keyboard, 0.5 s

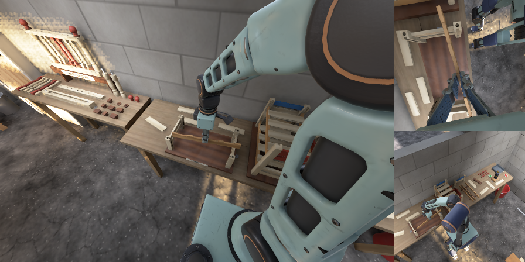R 41 508 343, 1 100 -1, -21 -1 -98, 7. Base. Camera 712, 0 80 61, 100 0 0

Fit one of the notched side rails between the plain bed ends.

> a27 f23 s3 e4 x7
